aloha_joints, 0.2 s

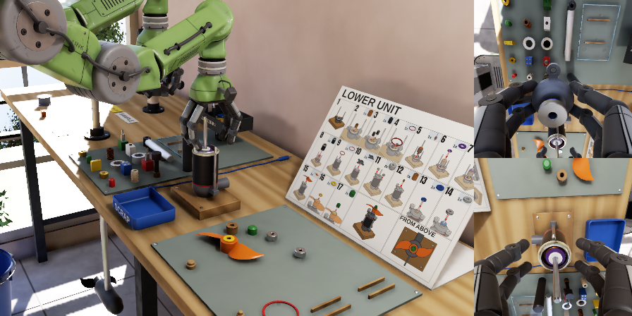R joints -23 29 17 59 130 134 -26, 572 14 159, 0 0 -100, -100 1 0, 64, tips 19 -40 146, 18 40 147, -18 40 147, -18 -40 147. L joints 5 2 62 49 120 147 -64, 549 239 221, 0 1 -100, 100 1 0, 43, tips 18 29 146, 18 -30 147, -18 -30 147, -18 30 146. Torso joints 819. Base. Camera 20 -906 555, 52 77 -38, 84 -55 4
[0.084, 0.028, 1.087, 0.854, 2.095, 2.571, -1.117, 0.34, 0.018, 0.029, 0.146, 0.018, -0.030, 0.147, -0.018, -0.030, 0.147, -0.018, 0.030, 0.146, -0.408, 0.514, 0.299, 1.033, 2.268, 2.342, -0.453, 0.51, 0.019, -0.040, 0.146, 0.018, 0.040, 0.147, -0.018, 0.040, 0.147, -0.018, -0.040, 0.147, 0.819, 0.000, 0.000, 0.000]

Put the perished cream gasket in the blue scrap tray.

[0.083, 0.027, 1.090, 0.853, 2.093, 2.573, -1.118, 0.22, 0.019, 0.021, 0.144, 0.019, -0.017, 0.144, -0.017, -0.016, 0.144, -0.017, 0.016, 0.144, -0.435, 0.542, 0.239, 1.014, 2.335, 2.251, -0.363, 0.51, 0.019, -0.040, 0.146, 0.018, 0.040, 0.147, -0.018, 0.040, 0.147, -0.018, -0.040, 0.147, 0.819, 0.000, 0.000, 0.000]
